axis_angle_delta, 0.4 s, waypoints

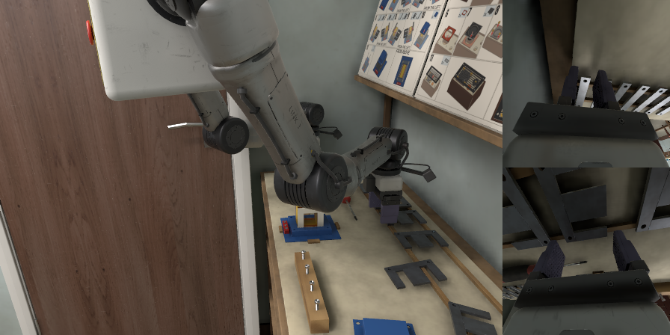R 498 10 44, 0 0 -100, -31 -95 0, 77. L 496 397 42, 0 0 -100, -30 -95 0, 26. Base. Camera -71 -700 489, 29 89 -34, 94 -33 -5

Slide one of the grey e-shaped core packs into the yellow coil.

right position: 0.0 0.0 -1.5; rotation: -0.08 -0.03 1.00 0.1
left position: 0.0 0.0 0.0; rotation: -0.55 -0.25 -0.79 0.1
